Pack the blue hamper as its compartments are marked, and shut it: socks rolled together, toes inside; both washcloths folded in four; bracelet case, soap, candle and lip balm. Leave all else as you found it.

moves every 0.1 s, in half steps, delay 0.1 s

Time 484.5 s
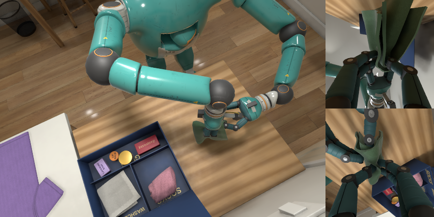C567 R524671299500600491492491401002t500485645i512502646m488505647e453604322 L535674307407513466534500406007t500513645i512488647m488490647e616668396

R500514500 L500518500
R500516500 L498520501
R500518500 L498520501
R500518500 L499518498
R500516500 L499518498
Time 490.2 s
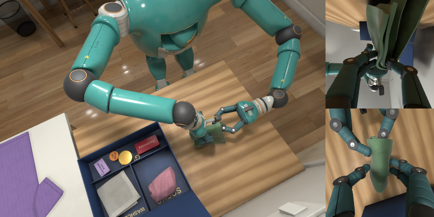C567 R523685301537593505514499401044t500469645i512530646m488530647e431618318 L534682307407513466534500406007t500513645i512488647m488490647e614673397

hold
Rt500504500i500496500m500496500
Rt500505500i500495500m500495500
Rm500495500
Rt500505500i500495500m500495500
Rt500505500i500495500m500495500
Rt500505500m500495500
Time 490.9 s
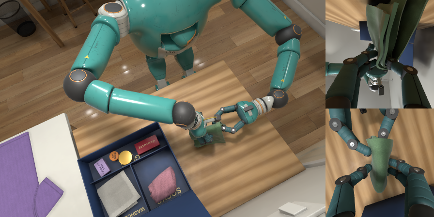C567 R523686301537593505514500401034t500474645i512525646m488525647e431618318 L534682306407513466534500406007t500513645i512488647m488490647e614673397

Rt500505500i500495500m500495500
Rt500505500i500495500m500495500
Rt500505500m500495500
Rt500505500i500495500m500495500
Rt500505500i500495500m500495500
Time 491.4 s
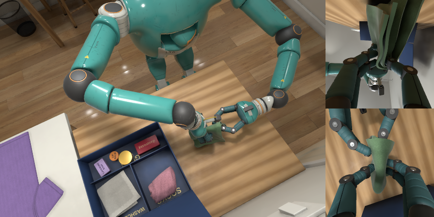C567 R523686301537593505514500401019t500482645i512518646m488518647e431618318 L534682306407513466534500406007t500513645i512488647m488490647e614673397

Rt500505500i500495500m500495500
Rt500505500i500495500m500495500
Rt500505500i500495500m500495500
Rt500506500i500494500m500494500
Rt500505499i500494499m500493499
Rt500502499i500493499m500492499
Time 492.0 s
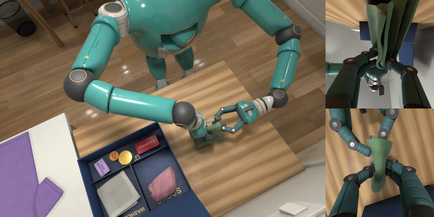C567 R523686301537593505514499401009t500487647i512513648m488512648e431618318 L534682306407513466534500406007t500513645i512488647m488490647e614673397

Ri500492498m500491498
Rm500497498
Ri500492499
Ri500492499
Ri500492499m500497499
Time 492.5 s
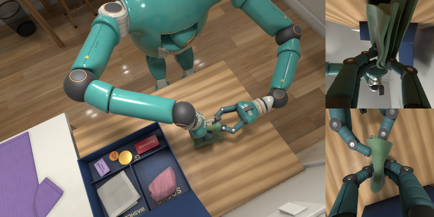C567 R523686301537593505514500401009t500484647i512509648m488511648e431618318 L534682306407513466534500406007t500513645i512488647m488490647e614673397

Rt500508497i500494497m500495498
Rt500513495i500491495m500491497
Rt500518492i500488493m500487495
Rt500518492i500487494
hold
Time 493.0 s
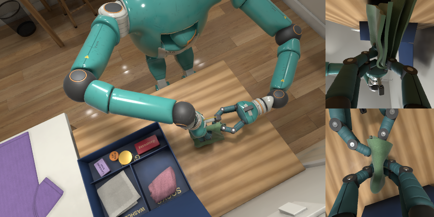C567 R523686301537593505514500401006t500485647i512508648m488509647e431618318 L534682306407513466534500406007t500513645i512488647m488490647e614673397

hold
hold
hold
hold
hold
hold
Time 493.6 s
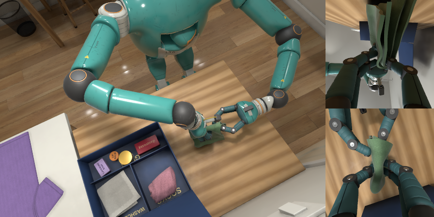C567 R523686301537593505514499401006t500485647i512508648m488509647e431618318 L534682306407513466534500406007t500513645i512488647m488490647e614673397

hold
hold
hold
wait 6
L505506502
L512510503
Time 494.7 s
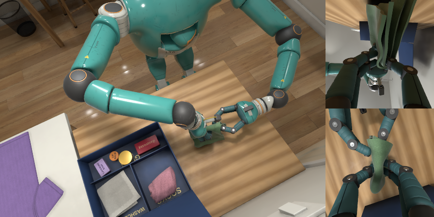C567 R523686301537593505514499401006t500485647i512508648m488509647e431618318 L534682306407513466534500406007t500513645i512488647m488490647e614673397

L517508504
L518506505
L518504505
L518502505
L518500505
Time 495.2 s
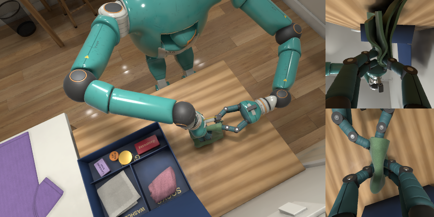C567 R523686301537593505514499401006t500486646i512508648m488509647e431618318 L538684308407513466534500406007t500513645i512488647m488490647e615674399

L519500505
L519500505
L518500505
Lt500502501i500498500m500496500
hold
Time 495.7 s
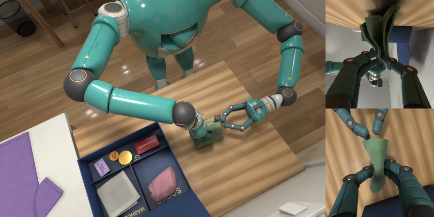C567 R523686301537593505514499401006t500486646i512508648m488509647e431618318 L544684309407513466534500406007t500513645i512488647m488490647e617673401

hold
Lt500501500
L500500500
hold
hold
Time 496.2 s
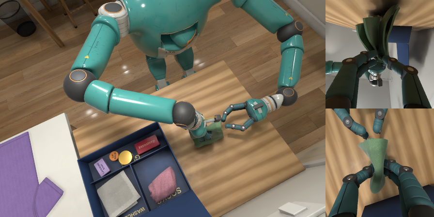C567 R523686301537593505514499401006t500486646i512508648m488509647e431618318 L544684309407513466534500406012t500515646i512486647m488486647e617673401

hold
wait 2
Lt500501500i500499500m500499500
R500494500499498503500 L508498503501500497500t500509500i500491500m500491500
R500488500498498505500 L518496507500500496500t500517500i500482500m500483500
R503482501498496510500 L528494514501500491500t500522500i500478500m500478500
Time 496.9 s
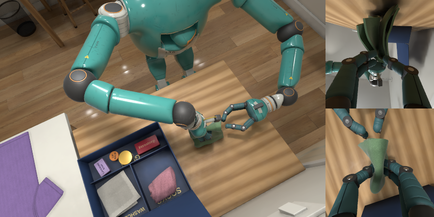C567 R523685301536593505515499401006t500486646i512508648m488509647e431618318 L544684309407514466534500406016t500517645i512484647m488484647e617673402

R500478500497494512500 L534492518502500488500i500483500
R500474500495494513500 L538488518502500488500
R500472500495496513500 L537486519502500488500
R500472500495494513500 L535484520502500488500
R500472500495494513500 L537484519502500488500
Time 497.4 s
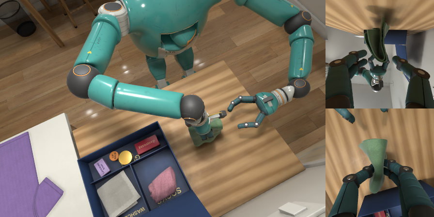C567 R523679301526596502519497402006t500486646i512508648m488509647e436613318 L554681314409523466534497406058t500538645i512463647m488463647e623665407

R499472498495496513500 L535482520501500487500
R499472498497494512500 L532482519501500487500
R497470499496492511500 L532480519503500486500
R497472499496490511500 L530478520504500485500
R495470498493490509500 L528476520504498485500
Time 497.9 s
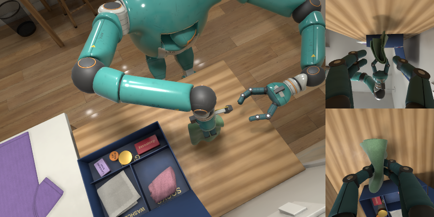C567 R522671301515599499525496403006t500486646i512508648m488509647e442608320 L563677319413535466534494406059t500539645i512462647m488463647e628656413

R492470497494490507500e506478508 L527476521503498486500
R491468495494488507500e502476510 L527472521503500486500
R491468493494488507500 L524470520504500485500
R490466491494488507500 L524470520504500483500
R488470492494488507500 L521470519504500483500
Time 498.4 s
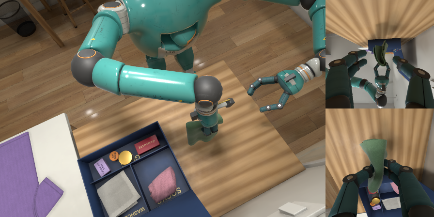C567 R520662299508600495535492407006t500486646i512508648m488509647e444603322 L571670325419548467534493406059t500539645i512462647m488463647e631645418

R489474494494490507500 L515474515503498488500
R491480495496494506500 L511482510501498493500
L505492507501500497500
hold
R500500500 L500500500
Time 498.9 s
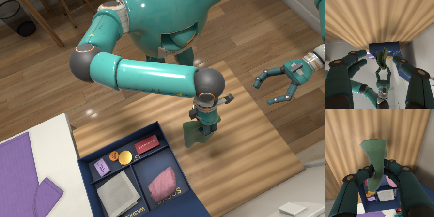C567 R518656298503600492542491410006t500486646i512508648m488509647e444600323 L575664329425557467534491407059t500539645i512462647m488463647e632638421

hold
hold
hold
hold
hold
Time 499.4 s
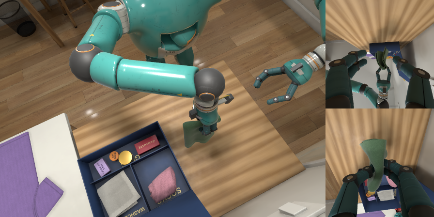C567 R518656298503600492542491410006t500486646i512508648m488509647e444600323 L575664329425557467534491406059t500539645i512462647m488463647e632638421

hold
hold
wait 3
R497498497500492500500
R491496493498484501500
R483494490496476502500
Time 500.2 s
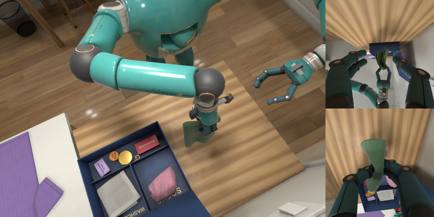C567 R517656298504600492544491411006t500486646i512508648m488509647e444600323 L575664329425557467534491406059t500539645i512462647m488463647e632638421

R477492486496468502500
R476492484496466502500
R474492485497466503500
R474492485495466504500e481498502
R474492485495466504500e479498502
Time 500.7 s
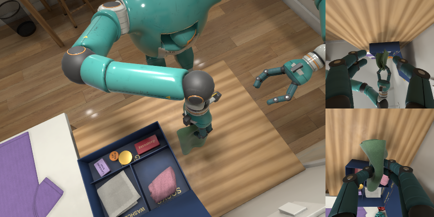C567 R511654294504599489568489427006t500486646i512508648m488509647e438601322 L575664329425557467534491406059t500539645i512462647m488463647e632638421

R473492483497466503500e477498503
R472494481496466502500
R472494481494466502500
R473494483495466504500
R473494483497466503500
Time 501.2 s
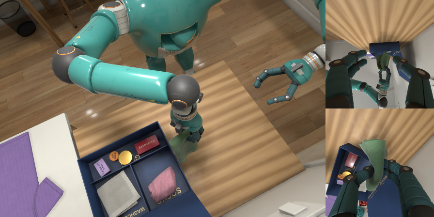C567 R504653289506599487588489453005t500486646i512508648m488509647e431602323 L575664329425557467534491406059t500539645i512462647m488463647e632638421

R470496480497466503500
R470496480495466504500
R470494480493468503500
R470494480491468504500
R467496479492466506500
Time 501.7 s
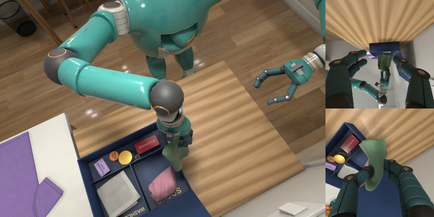C567 R496651284507598484598491484005t500486646i512508648m488509647e425603324 L575664329425557467534491406059t500539645i512462647m488463647e632638421

R466496477492466506500e473502507
R464496476492468506500e472498510
R464496478493468505500
R464496478493466505500
R464496476492466506500
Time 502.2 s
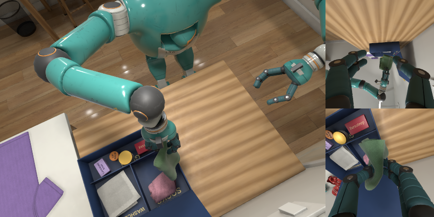C567 R486650278508597479599495516005t500486646i512508648m488509647e417604325 L575664329425557467534491406059t500539645i512462647m488463647e632638421

R463496475492468506500
R466496476491468504500
R466498476491466504500
R466500477492466506500
R464500476492468506500
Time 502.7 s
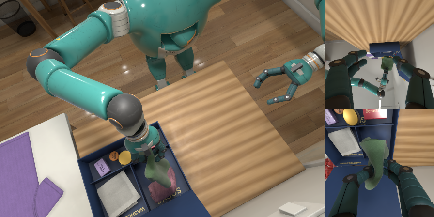C567 R476649271511596474589502546005t500487646i512508648m488509647e410607328 L575664329425557467534491406059t500539645i512462647m488463647e632638421

R466500477490468507500
R466500477488468507500
R466500477489470509500e481502511
R464502478489470509500e480498513
R466500477487468510500
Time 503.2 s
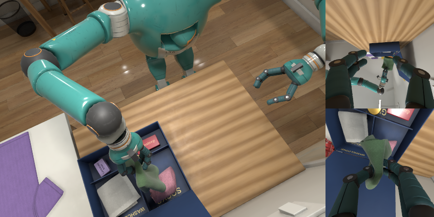C567 R467649265513594469571513569005t500487646i512508648m488509647e404608330 L575664329425557467534491406059t500539645i512462647m488463647e632638421

R466500477486468508500
R466502477488470507500
R466504477489470509500
R466502477487470510500
R466502477486468508500
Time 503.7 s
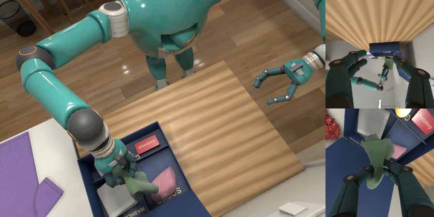C567 R457650258515591462546527585005t500487646i512508648m488509647e398610333 L575664329425557467534491406059t500539645i512462647m488463647e632638421

R466502477486468508500
R469504479486470508500
R472506480486472508500
R472506480482472510500
R468508481481474511500
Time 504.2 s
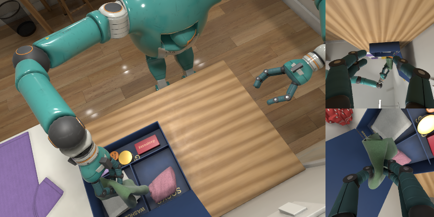C567 R449650252520588456518541589005t500487646i512508648m488509647e393612336 L575664329425557467534491406059t500539645i512462647m488463647e632638421

R468510481481474511500
R470514480479474511500
R472518480478474510500
R477522482480474509500
R482526484480476509500
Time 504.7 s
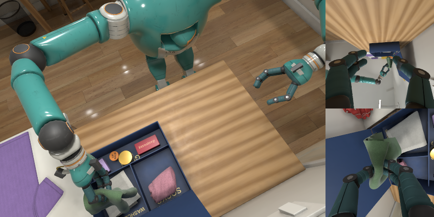C567 R440654246524580445491558581005t500487646i512508648m488509647e387615341 L575664329425557467534491406059t500539645i512462647m488463647e632638421

R488536483475478508500
R496544485474480505500
R499544487477486503500
R502538490483492501500
R502522495491496499500
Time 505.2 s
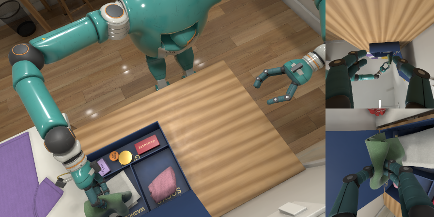C567 R438663242530569434473572564005t500487646i512508648m488509647e382618344 L575664329425557467534491406059t500539645i512462647m488463647e632638421

hold
hold
R500500500
hold
hold
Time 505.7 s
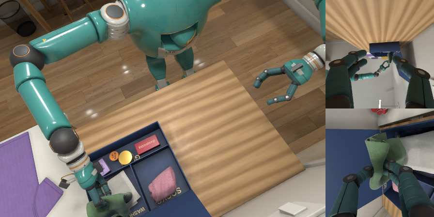C567 R438666241532567432472575560005t500487646i512508648m488509647e382619344 L575664329425557467534491406059t500539645i512462647m488463647e632638421

hold
hold
R501506497
R502512495
R503516492
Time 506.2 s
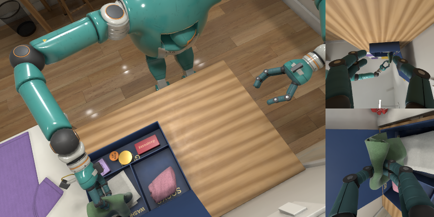C567 R438667240532567432472575560005t500487646i512508648m488509647e382619344 L575664329425557467534491406059t500539645i512462647m488463647e632638421

R507520491e510498489
R507522486501500502500
R506518484
R508520483
R507514482501500502500
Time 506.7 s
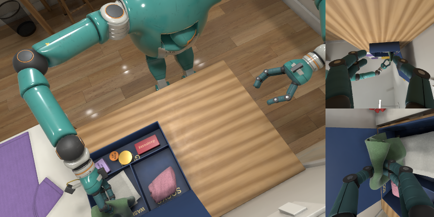C567 R440673237531567433471574561005t500487646i512508648m488509647e385620340 L575664329425557467534491406059t500539645i512462647m488463647e632638421

R511510480
R512506477
R511506476502500499500
R510508478
R507512486501500502500
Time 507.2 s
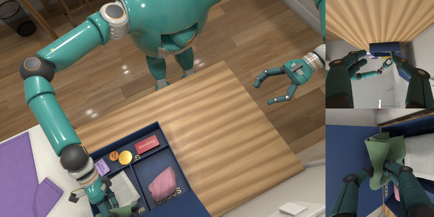C567 R443675231531568434471573562005t500487646i512508648m488509647e390622335 L575664329425557467534491406059t500539645i512462647m488463647e632638421

R502516495
R495516504
R492514517
R490510522
R489508524
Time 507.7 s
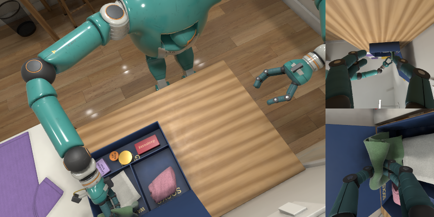C567 R442679232530569434470573562005t500487646i512508648m488509647e391624334 L575664329425557467534491406059t500539645i512462647m488463647e632638421

R489506524
R488506523
R490508522502498499500
R490510522503498501500
R492514521503500501500
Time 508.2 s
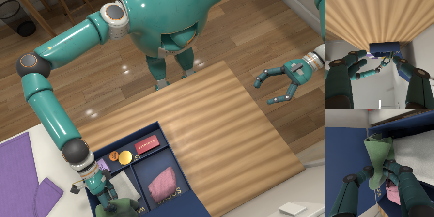C567 R439681238531569435470572562005t500487646i512508648m488509647e386623339 L575664329425557467534491406059t500539645i512462647m488463647e632638421

R491516519
R493514514
R495508509
R498504505
hold
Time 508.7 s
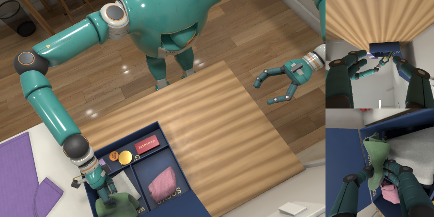C567 R438684242530570435470571563005t500487646i512508648m488509647e384622341 L575664329425557467534491406059t500539645i512462647m488463647e632638421

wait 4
R499504503503500501500
R496508506505500502500
R495512509506500504500
R494514511509500505500
R495516513511498506500
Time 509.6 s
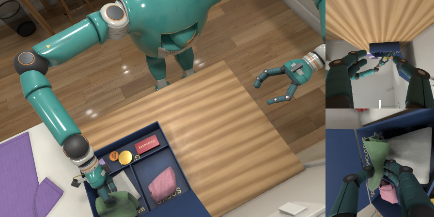C567 R437686243529572438469569566005t500487646i512508648m488509647e383622341 L575664329425557467534491406059t500539645i512462647m488463647e632638421

R496516511514498507500
R499516507517500508500
R498516505517500510500
R499514503517500510500
R498510501517500508500
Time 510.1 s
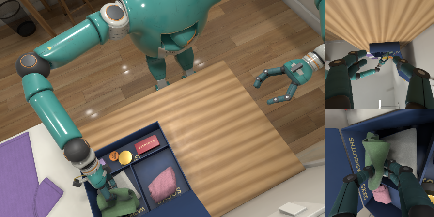C567 R436691246524582449464557574005t500487646i512508648m488509647e386623339 L575664329425557467534491406059t500539645i512462647m488463647e632638421

R501506502514500507500e518496486
R500504500511500506500
hold
hold
hold
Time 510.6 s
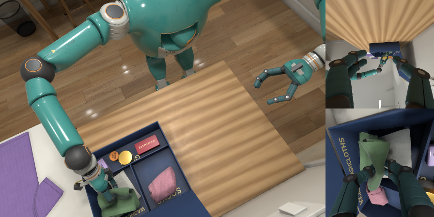C567 R435693247519589458462546580004t500487646i512508648m488509647e390623335 L575664329425557467534491406059t500539645i512462647m488463647e632638421

hold
Ri500504500m500504500
hold
Ri500505500m500506501
Ri500505500m500507501
Ri500505500m500507501
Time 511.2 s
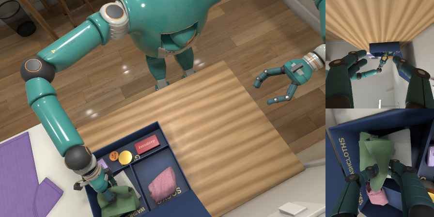C567 R435693247519589458462546580007t500494643i512517649m488518649e390623335 L575664329425557467534491406059t500539645i512462647m488463647e632638421

Ri500506500m500506500
Ri500506500m500506500
Ri500506500m500506500
Ri500506500m500507500
Ri500506500m500507500
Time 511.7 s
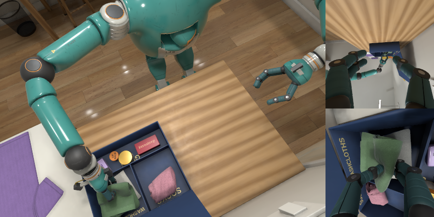C567 R435693247519589458462546580010t500501640i512528650m488529649e390623335 L575664329425557467534491406059t500539645i512462647m488463647e632638421

Ri500506500m500507500
Ri500506500m500507500
Ri500506499m500506499
Ri500506499m500506499
Ri500506499m500506499
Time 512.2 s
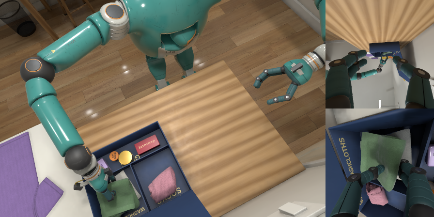C567 R435693247519589458462546580018t500502639i512536649m488538649e390623335 L575664329425557467534491406059t500539645i512462647m488463647e632638421

Ri500507499m500507499
Ri500507499m500507499
Ri500507499m500507499
Ri500507499m500507499
Ri500507499m500506499
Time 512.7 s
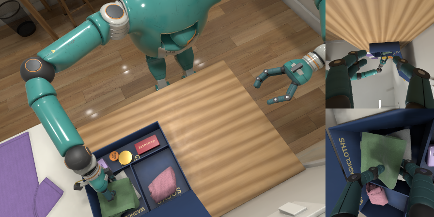C567 R435693247519589458462546580027t500502639i512546648m488548648e390623335 L575664329425557467534491406059t500539645i512462647m488463647e632638421

Ri500506499
hold
hold
R498500505t500487504i500481500m500481500
R496500511t500467507
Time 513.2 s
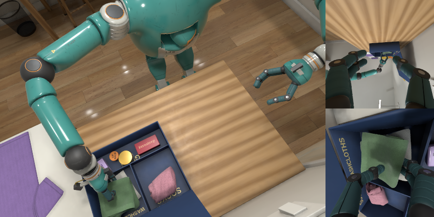C567 R435693247519589458462546580033t500502639i512552647m488552647e390623335 L575664329425557467534491406059t500539645i512462647m488463647e632638421

R494500511
R493500509t500475503
R496500511t500488500
R496498511
R496498511
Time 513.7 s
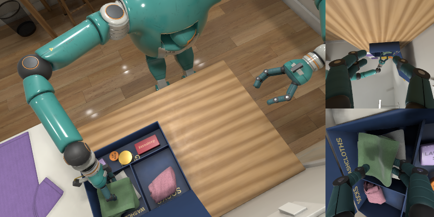C567 R434693250519589458462546580049t500467646i512533647m488534647e388623337 L575664329425557467534491406059t500539645i512462647m488463647e632638421

R496498511
R495498509
R493496509
R494496511
R496494511
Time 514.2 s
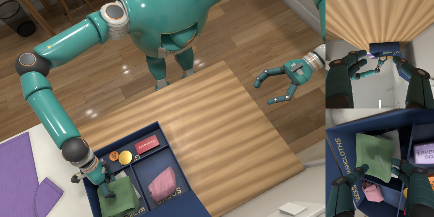C567 R433692253519589458462546580051t500466645i512533647m488533647e386622339 L575664329425557467534491406059t500539645i512462647m488463647e632638421

R496488511499500498500
R494480511
R494468511497500497500
R498456510494500496500
R502450506492500497500
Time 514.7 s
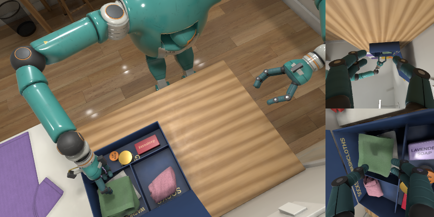C567 R431686256521587456463549579050t500466645i512533647m488533647e382620343 L575664329425557467534491406059t500539645i512462647m488463647e632638421

R508452503493500499500
R512454503495500498500
R514452503494500496500
R515452500494500496500
R517454499494500496500
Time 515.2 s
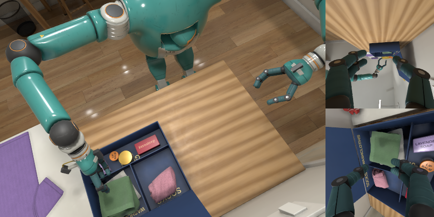C567 R434672256523584450464555576050t500466645i512533647m488533647e380617347 L575664329425557467534491406059t500539645i512462647m488463647e632638421

R520456496494500496500
R523458492493500499500
R526460489495500498500
R527462486494500496500
R522470486495500498500
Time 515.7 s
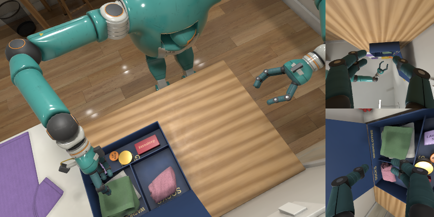C567 R440660254525580446466560572050t500466645i512533647m488533647e381616346 L575664329425557467534491406059t500539645i512462647m488463647e632638421

R518480490497500499500
R509490496497500499500
R502496499
hold
hold
